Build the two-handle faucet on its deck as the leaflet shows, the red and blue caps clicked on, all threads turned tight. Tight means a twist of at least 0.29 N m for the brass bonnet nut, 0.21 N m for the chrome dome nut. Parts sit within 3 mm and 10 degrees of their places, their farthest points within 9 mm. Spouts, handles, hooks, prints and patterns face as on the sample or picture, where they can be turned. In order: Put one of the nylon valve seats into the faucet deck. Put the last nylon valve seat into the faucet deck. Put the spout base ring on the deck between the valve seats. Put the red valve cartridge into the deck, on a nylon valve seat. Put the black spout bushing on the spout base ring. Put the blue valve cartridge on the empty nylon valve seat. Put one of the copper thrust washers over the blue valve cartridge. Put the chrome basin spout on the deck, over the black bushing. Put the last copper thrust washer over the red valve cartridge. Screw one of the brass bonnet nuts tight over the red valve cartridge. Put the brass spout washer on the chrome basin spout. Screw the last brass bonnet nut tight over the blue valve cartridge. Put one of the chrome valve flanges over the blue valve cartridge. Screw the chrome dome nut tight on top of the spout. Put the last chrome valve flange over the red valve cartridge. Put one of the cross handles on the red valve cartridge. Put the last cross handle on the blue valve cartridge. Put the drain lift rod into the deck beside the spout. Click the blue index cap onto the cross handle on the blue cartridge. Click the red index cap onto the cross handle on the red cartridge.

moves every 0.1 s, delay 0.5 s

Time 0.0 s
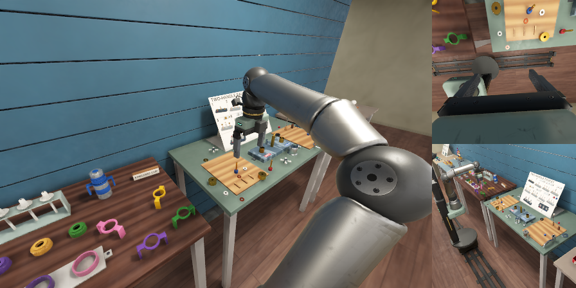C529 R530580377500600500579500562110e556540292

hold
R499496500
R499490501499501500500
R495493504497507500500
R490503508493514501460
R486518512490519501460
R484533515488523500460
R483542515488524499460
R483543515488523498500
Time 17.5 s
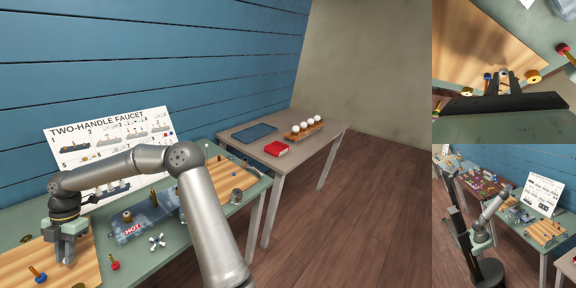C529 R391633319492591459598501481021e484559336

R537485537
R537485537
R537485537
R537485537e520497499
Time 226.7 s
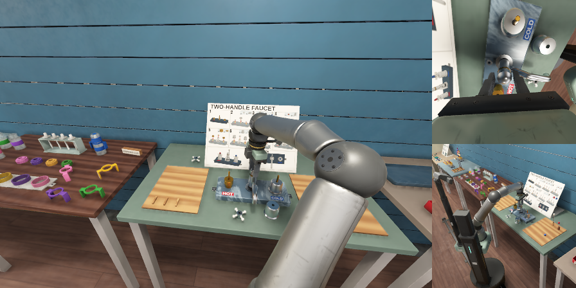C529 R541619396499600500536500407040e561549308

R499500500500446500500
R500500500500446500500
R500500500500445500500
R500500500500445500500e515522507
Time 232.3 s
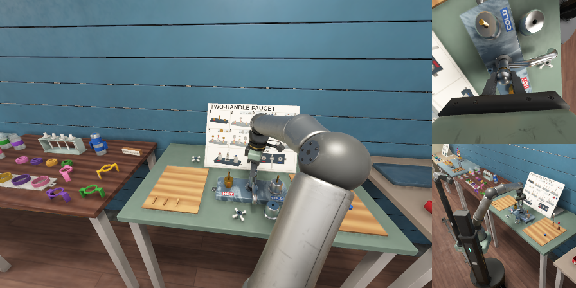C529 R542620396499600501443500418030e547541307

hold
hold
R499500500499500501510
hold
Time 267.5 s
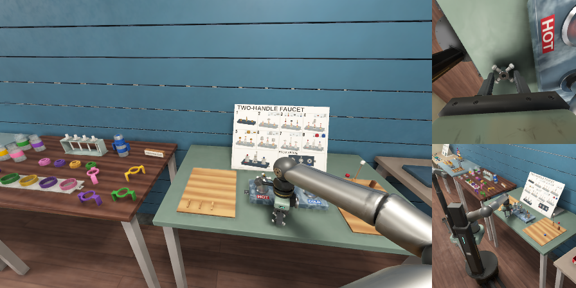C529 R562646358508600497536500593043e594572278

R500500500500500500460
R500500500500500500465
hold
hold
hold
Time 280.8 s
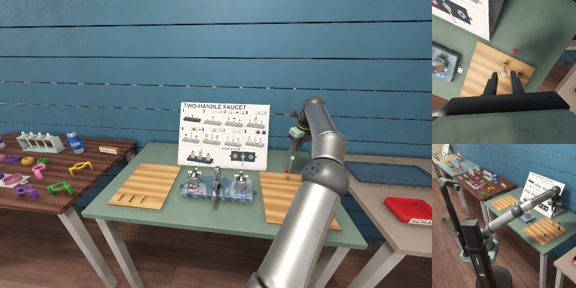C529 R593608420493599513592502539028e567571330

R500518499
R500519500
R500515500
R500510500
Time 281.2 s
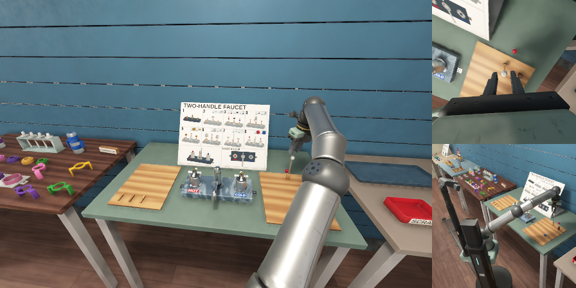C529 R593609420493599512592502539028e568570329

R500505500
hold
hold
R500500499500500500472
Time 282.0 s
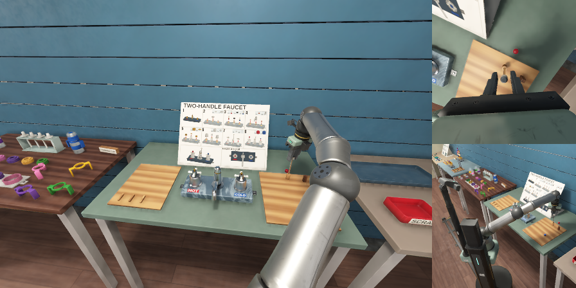C529 R592618420493599513592501539028e571571326

hold
R500491501
R500482501
R500475500
R498469500
R489463500
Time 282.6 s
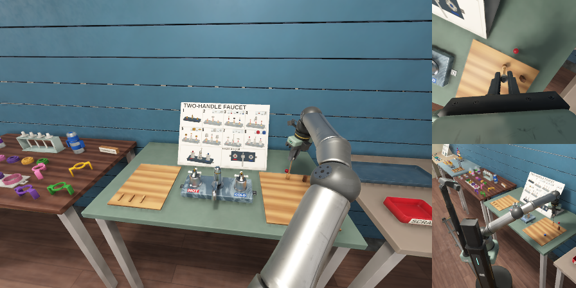C529 R593618419493599513592501539014e571571326

R477462499
R463471496
R452483495501500500500
R447493495
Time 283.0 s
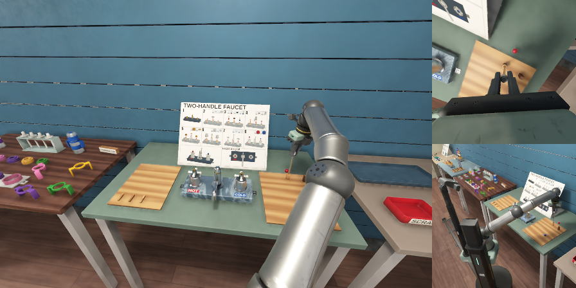C529 R592607420493599513592502539014e567570329

R445498495
R445500495
R446499495
R446499495501500501500
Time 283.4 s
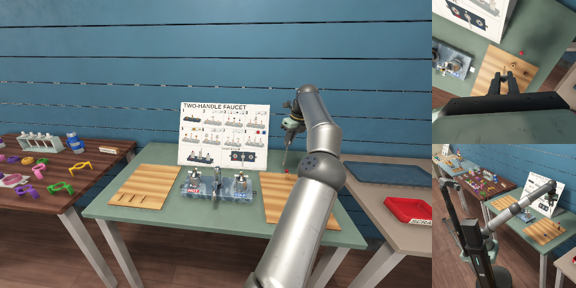C529 R577595418494599513592501539014e562562326

R445499495e482484493
R445499495e480485496
R445500496e481489498
R446500495501500500500
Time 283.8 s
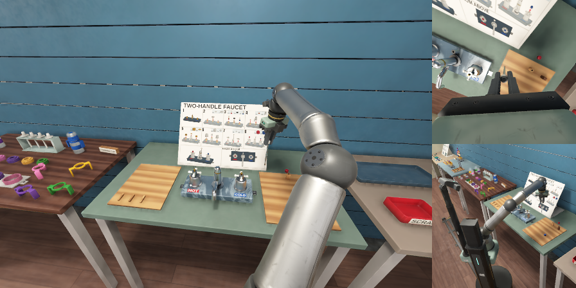C529 R556595417493599514592501539014e558555320

R446499495
R451500496
R459503497
R472505497
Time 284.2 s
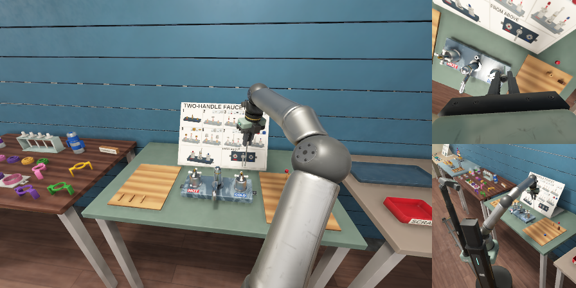C529 R529595414493599515592501539014e549547317

R484506498
R494504499
R499501500
hold
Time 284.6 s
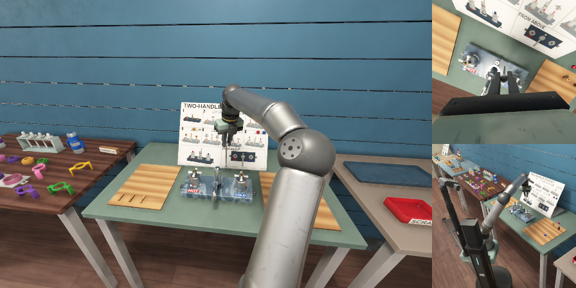C529 R508595413493599515592500539014e542545319

hold
R500507500
R500515501
R500519501
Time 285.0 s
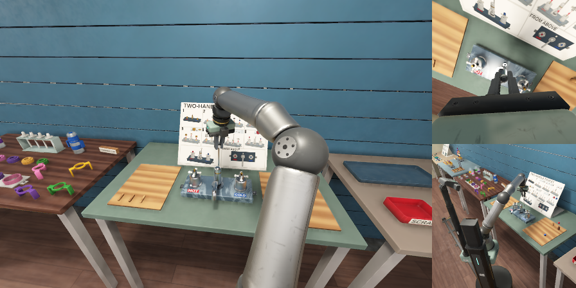C529 R503597412493599515592500539014e540545319

R500518500
R500514500e500500499
R501509500
R500504500
hold
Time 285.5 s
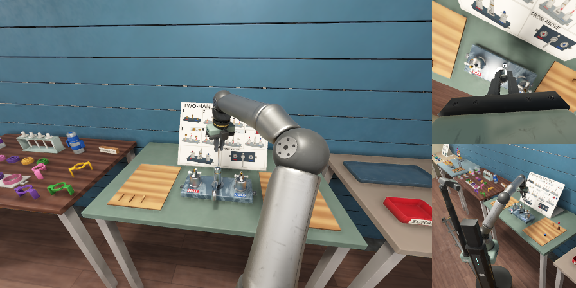C529 R503602412493599515592500539014e542545319

hold
hold
R499507500
R499515500
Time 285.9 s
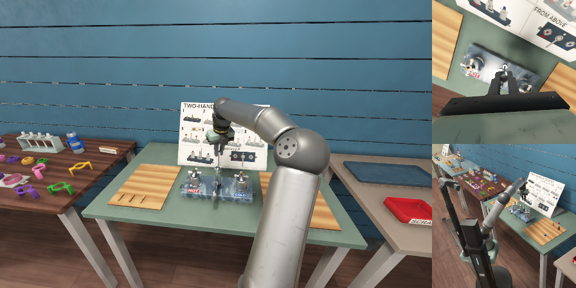C529 R504607412493599515592500539014e542546320

R500516500
R500511500
R500506500
hold
hold
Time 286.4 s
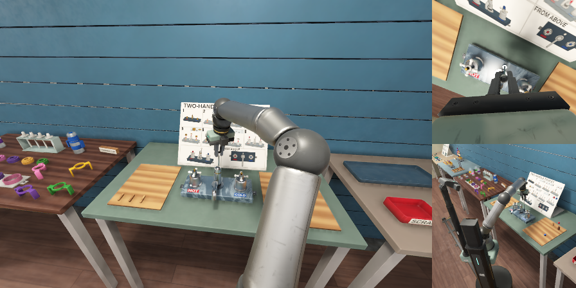C529 R503609412493599515592500539014e542546320

R500501500500500500510
hold
hold
hold
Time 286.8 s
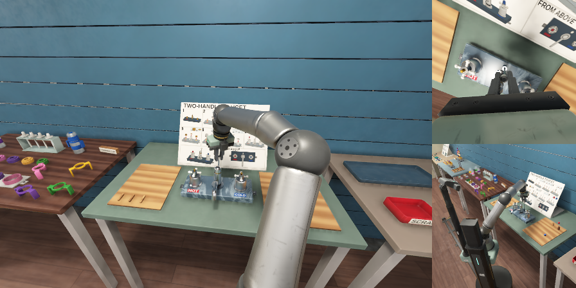C529 R503613413493599516592500539014e543547321

hold
hold
R500492500
R500483500
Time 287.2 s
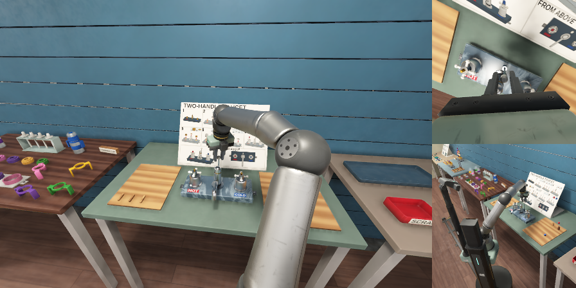C529 R503613413493599516592500539024e543547320

R502471499
R507464498
R520475492499501500500
R533493487498502500500e509493483
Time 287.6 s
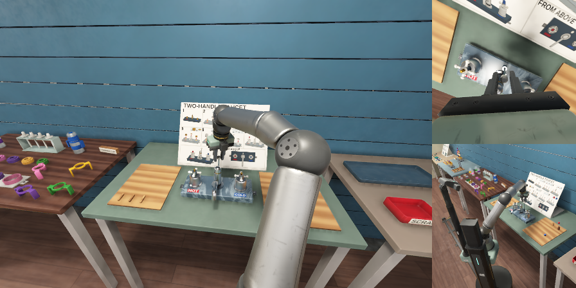C529 R503613412493599516592500539024e543546320

R543508485498502500500e513494480
R545515484498502499506e515496481
R547518484497502499500e516498482
R546518483497502499500
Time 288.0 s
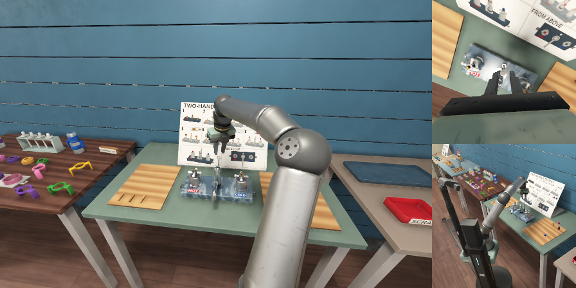C529 R506600412493599516592500539024e543544317

R546519483498503499500
R545519483498503499500
R546519484497502499500
R546518484497502499500
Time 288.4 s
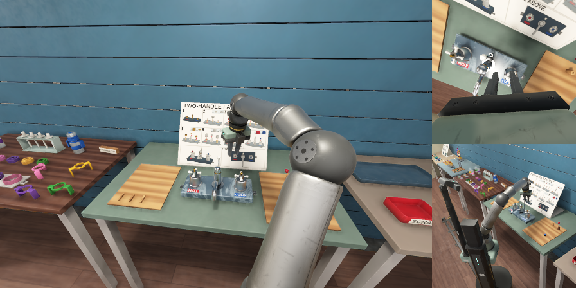C529 R524604405494599513593501536030e549542308

R546518483498502499500
R546518483498503499500e513504490
R546519484498503499500e513505492
R545518484498502499500e515507493
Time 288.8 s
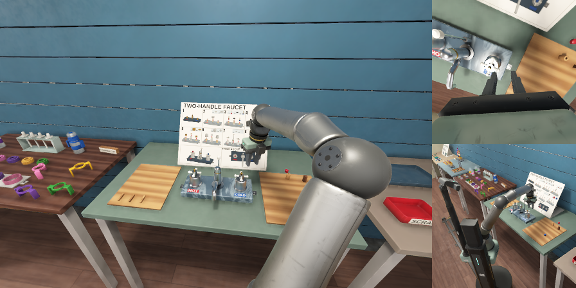C529 R544612397496599509595501532030e556543302

R546518483498502499500e516508493
R546518483498502499500e516510494
R546518483497503499500e516511495
R545518484497503499500
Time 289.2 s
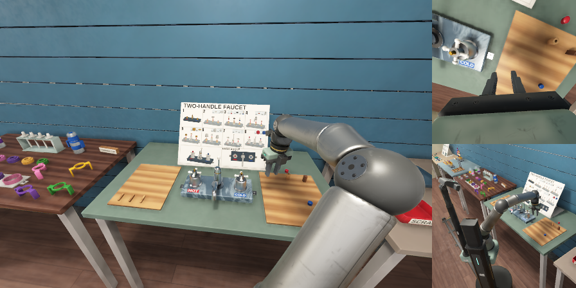C529 R562619391497600506596501529030e561544298

R539518486498502499500
R531518489499501499500
R519516494
R509512497500501499500
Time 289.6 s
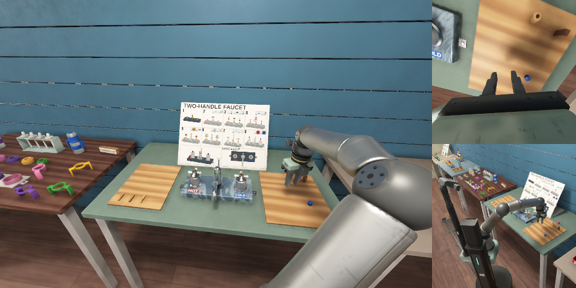C529 R582627383498600503597501526030e568548295

R502506499
R500502500
hold
hold
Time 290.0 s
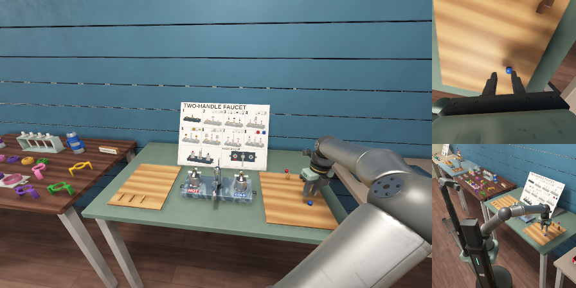C529 R601636377499600500597501523030e576554293

R500504500
R500510500
R500514500
R500514500
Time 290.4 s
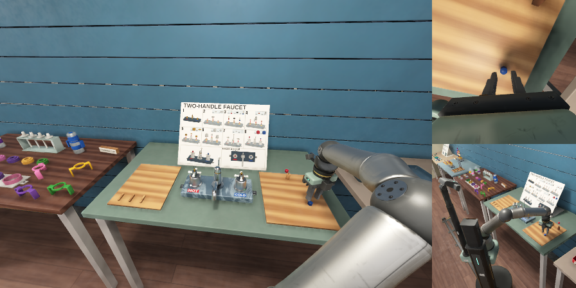C529 R602639376500600500598500522030e576555293

R499512500
R500508500
R500504500
hold
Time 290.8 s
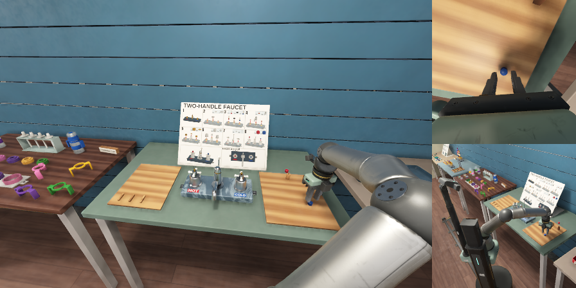C529 R602641376500600500598500522030e577556294

hold
R500500500500500500470
hold
hold
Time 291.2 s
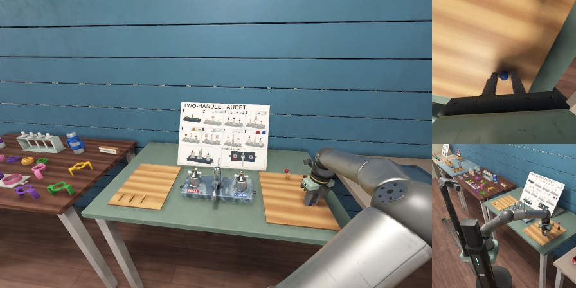C529 R602646376500600500598500522030e579557294

hold
hold
hold
R499492500
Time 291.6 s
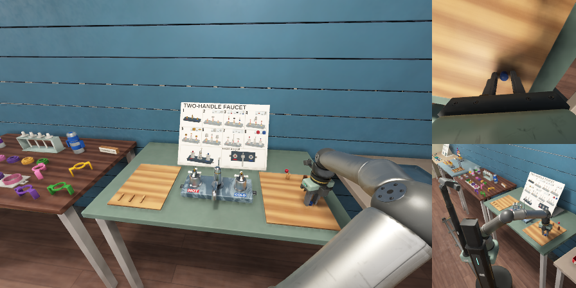C529 R601646376500600500598500522018e578557294

R497482501
R487471503500502500500
R474466507500504500500e479481502
R462469510500505500500
R455477513500506500500
R451483514500506500500
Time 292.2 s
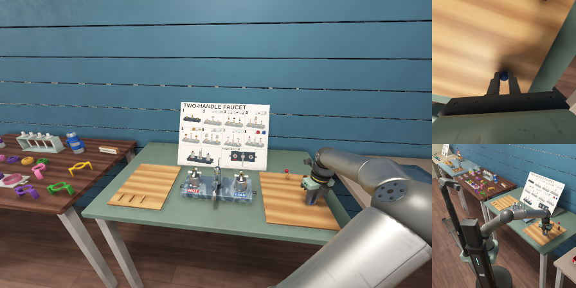C529 R601642377500600500598500522017e577556294

R449485514500507500500
R450486514500507501500
R450487514500507501500e478491511
R450487515500507500500e477491512
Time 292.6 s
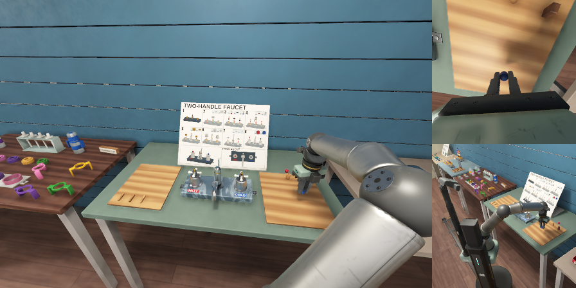C529 R586630381500600501599500515017e568548295

R449486515500507500500e479493512
R450487514501507501500e481495512
R451487514501506501500
R455489513500506500500
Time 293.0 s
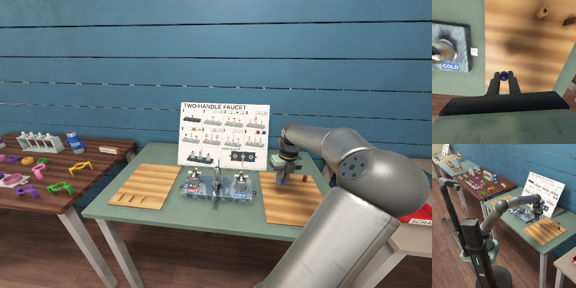C529 R564623387500600500600500504017e558543299

R461493511500505500500
R473499507500503500500
R485502504500502500500
R494502502
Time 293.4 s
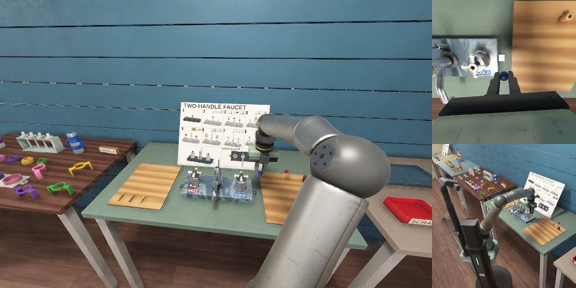C529 R542617394500600501600500494017e550541304

hold
hold
R501505500501500500500
R500510500502500499500
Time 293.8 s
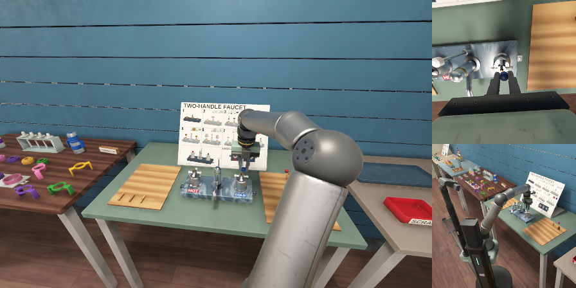C529 R529616397500600501599500488017e546541309

R500511500
R500511500500500499500
R500514500
R500516500
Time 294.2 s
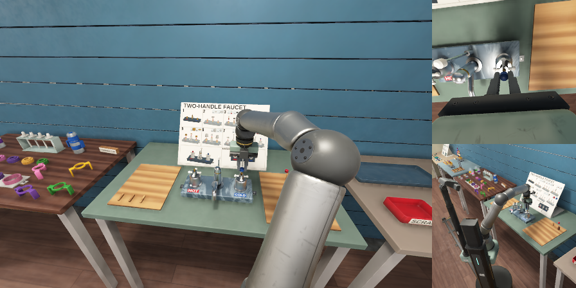C529 R529617397500600502599500488017e546541309

R500517500
R500520500
R500521500
hold
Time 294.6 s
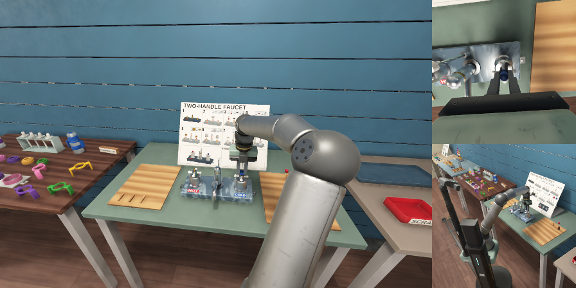C529 R529622397502600503599498488017e546542310

hold
hold
R500522500
hold
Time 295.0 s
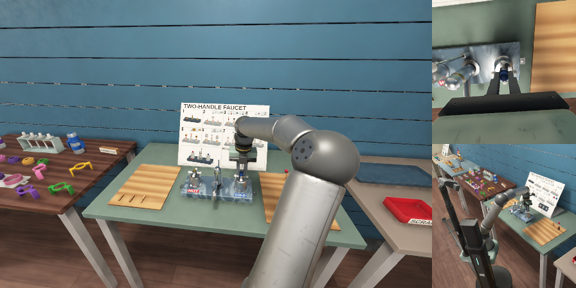C529 R529622398502600504599498488018e546542311

R500522500
hold
hold
R500515500e500502503
R500509500
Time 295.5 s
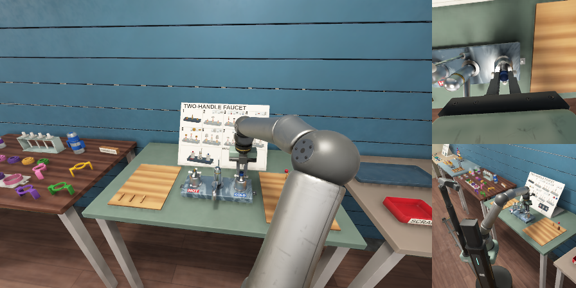C529 R529622398502600504599498488018e546542311

R500504500
R500499500
R500498500
hold
hold
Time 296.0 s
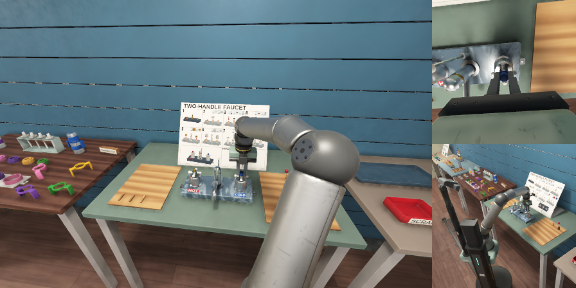C529 R529622398502600503599498488017e546542310

R500498500500500500510
hold
hold
hold
hold
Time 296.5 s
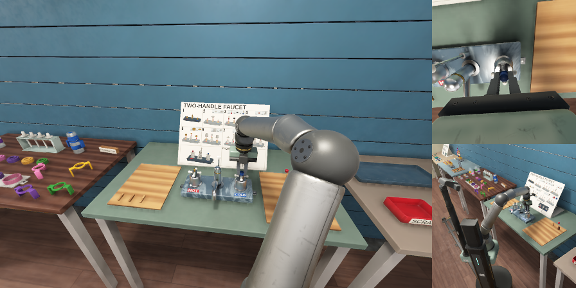C529 R529622397501600502599499488017e546542310

hold
R500493499
R501485500
R508477505501499500500
R518477510
R530491516502498500500
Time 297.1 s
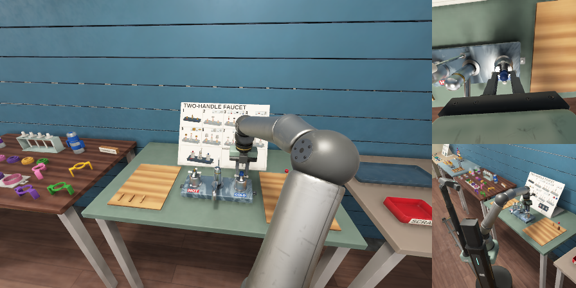C529 R529622397501600502599499488027e546542310

R539508522502497500503e517514513
R544516525502497500500e520518516
R543517525503497500500e521521516
R544518524503497500500e521523516
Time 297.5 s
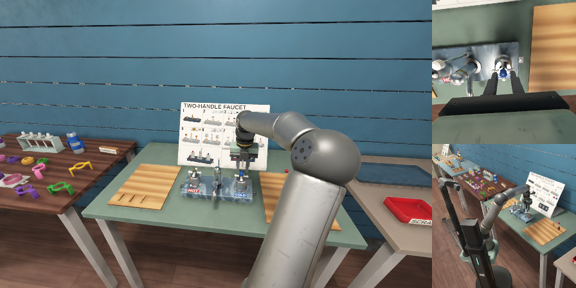C529 R532614399502600503599499489027e547541309

R543517524503497500500e519524516
R543517525503497500500
R543517524503497500500e523532517
R543518524503497500500e522534517
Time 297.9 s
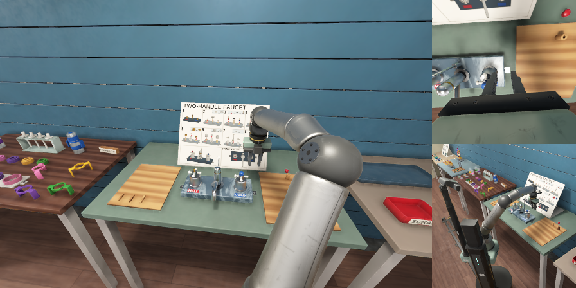C529 R548617408501600506600499493030e555549315

R544518524504497500500
R543517525504497500500
R542517524503497499500
R536518521502497499500
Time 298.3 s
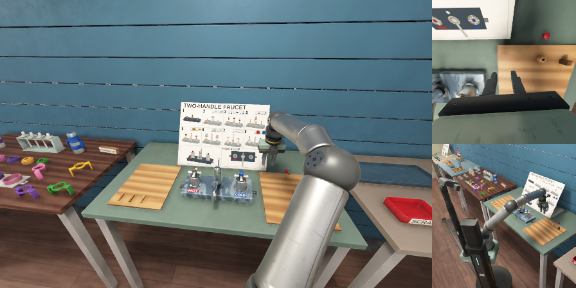C529 R568624419500599510600500497030e564562323

R529518517502498500500
R518515510502499500500
R508512505
R503505502
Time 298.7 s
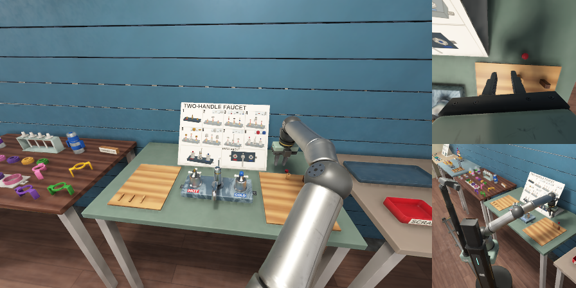C529 R587632429499599515600501502030e569578333

hold
hold
hold
hold
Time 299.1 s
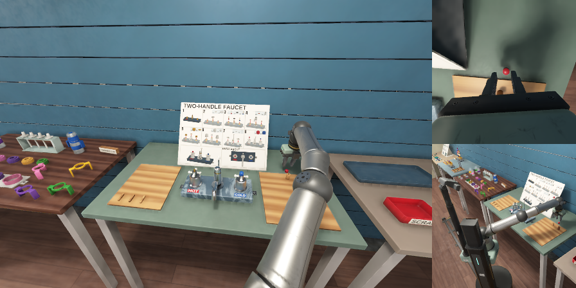C529 R597639435498599517600501505030e569588339

R500505500
R500510500
R500514499
R500515499
R500512500
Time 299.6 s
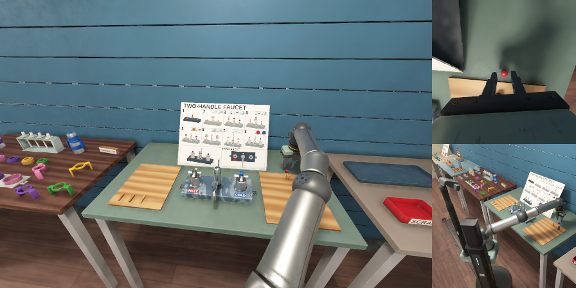C529 R598640435499598517600500505030e569589340

R500508501
R500504500
hold
hold
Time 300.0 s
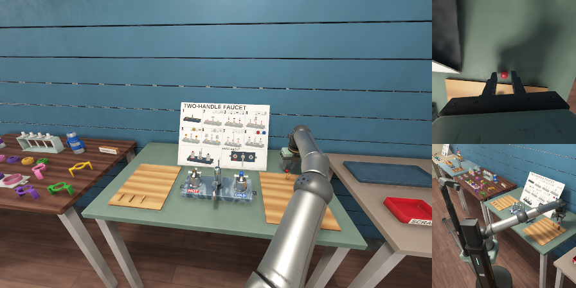C529 R598645435499598517600500505030e571590339

R500499500500500500470
hold
R500500500
hold
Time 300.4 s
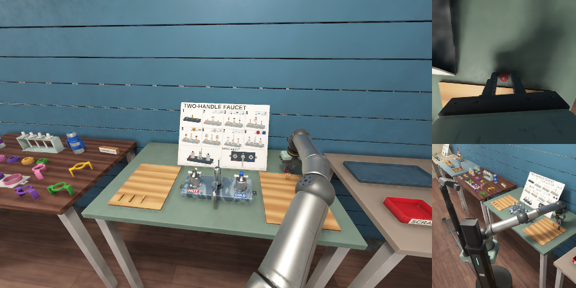C529 R598648435499598517600500505030e571590339

hold
hold
R499492500
R497483499
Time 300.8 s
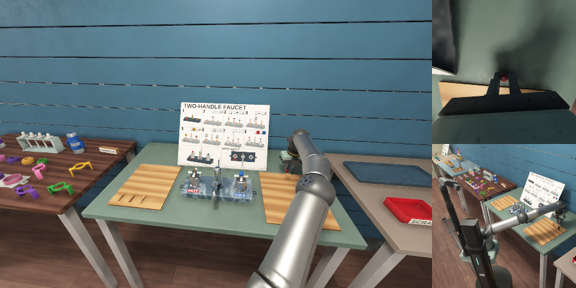C529 R598648435499598517600500505018e571590339

R488472497500499500500
R478465495
R467466492500499500500
R459472489500498500500e492464482
R455478488e490465482
